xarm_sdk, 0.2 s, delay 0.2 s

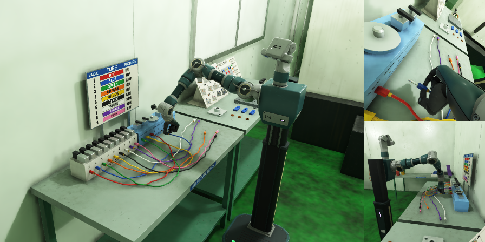R 187 -602 59, 13 -11 -98, -99 7 -14, 2, tips 18 34 107, 18 57 109, 7 45 63, -11 42 56, -22 42 51. Base. Camera 1697 375 979, -79 -46 -42, -52 85 4
arm.set_servo_cartesian([187.3, -602.4, 58.6, -171.8, -6.0, -94.8])
arm.set_gripper_position(20)
arm.move_thumb(18.2, 33.7, 106.7)
arm.move_index(18.5, 57.1, 108.6)
arm.move_middle(6.7, 44.8, 63.0)
arm.move_ring(-10.5, 42.4, 55.7)
arm.move_little(-22.2, 42.1, 50.8)
base.move(0.0, 0.0, 0.0)

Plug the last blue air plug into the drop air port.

arm.set_servo_cartesian([187.3, -609.5, 43.9, -171.3, -6.8, -91.8])
arm.set_gripper_position(0)
arm.move_thumb(19.4, 51.5, 95.9)
arm.move_index(22.3, 39.7, 96.5)
arm.move_middle(6.7, 44.8, 62.9)
arm.move_ring(-10.8, 42.6, 55.6)
arm.move_little(-21.5, 41.3, 51.5)
base.move(0.0, -0.1, 0.0)
